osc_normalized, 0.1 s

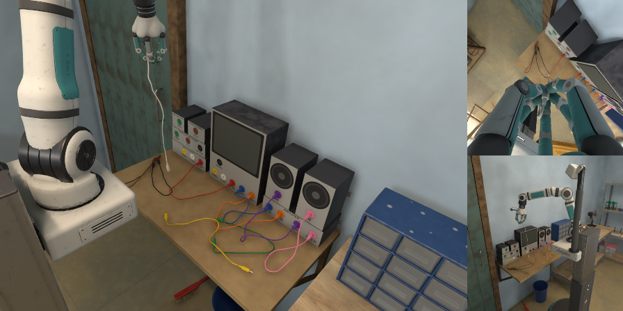R 507 308 531, 14 10 -99, -13 -98 -12, 7, tips 0 -13 145, 16 -5 145, 7 9 146, -5 8 145, -9 -2 144. Base. Camera -96 -623 853, 63 55 -55, 69 -72 7

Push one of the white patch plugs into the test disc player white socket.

[0.000, 0.000, 0.000, 0.000, 0.000, 0.000, 1.00, 0.000, 0.000, 0.000, 0.000, 0.000, 0.000, 0.000, 0.000, 0.000, 0.000, 0.000, 0.000, 0.000, 0.000, 0.000, 0.000, 0.000, 0.000]
